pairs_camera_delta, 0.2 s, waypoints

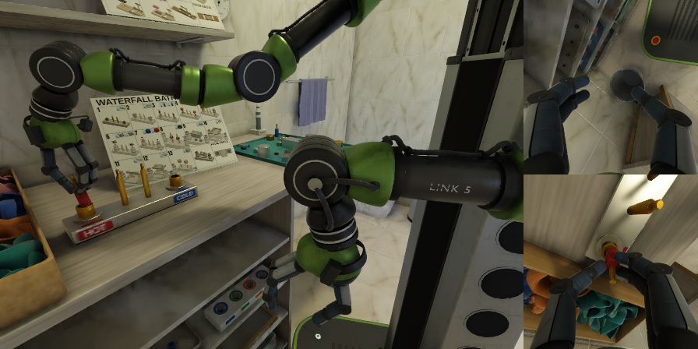R -389 24 525, 11 93 36, 99 -5 -16, 10, tips 0 -14 145, 12 13 145, -12 13 146. L 55 210 398, -34 84 42, 91 40 -6, 60, tips 0 39 145, 12 -38 146, -12 -38 146. Base. Camera 314, -2 -93 -36

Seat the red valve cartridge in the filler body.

R: position x=-1 y=+3 z=+3 rotation rx=-0.4 ry=+0.1 rz=-0.2 grip=-10 thumb thumb_x=+0 thumb_y=+14 thumb_z=-6 index index_x=+0 index_y=-9 index_z=-3 middle middle_x=+0 middle_y=-11 middle_z=-4 | L: rotation rx=-0.1 ry=+0.0 rz=+0.0 grip=+1 thumb thumb_x=+0 thumb_y=+0 thumb_z=+0 index index_x=+0 index_y=-1 index_z=+0 middle middle_x=+0 middle_y=-1 middle_z=+0 | base forward=+0 left=+0 turn_left=+0.0
